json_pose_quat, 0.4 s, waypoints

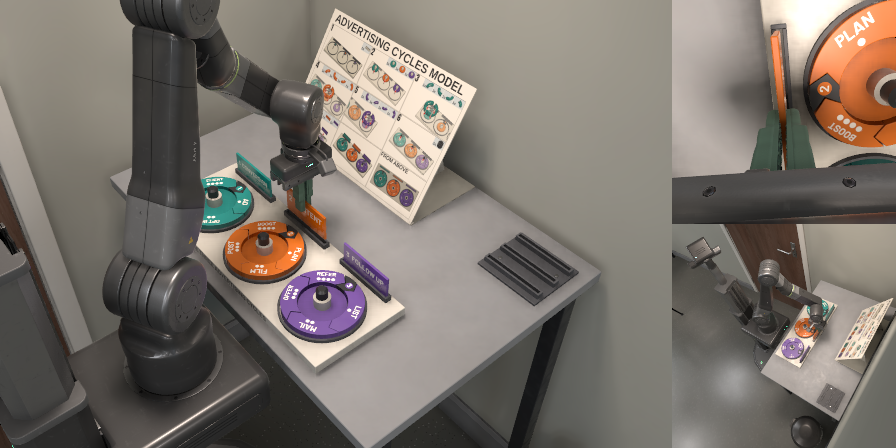R 424 114 89, 0 0 -100, -100 0 0, 4. Base. Camera -210 -767 1040, 46 57 -68, 77 -63 0
{"arm": {"position": [0.424, 0.114, 0.089], "rotation": [0.000, -0.707, 0.707, 0.001], "gripper": 0.004}, "base": [0.000, 0.000, 0.000]}

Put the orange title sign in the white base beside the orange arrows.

{"arm": {"position": [0.422, 0.113, 0.084], "gripper": 0.000}}
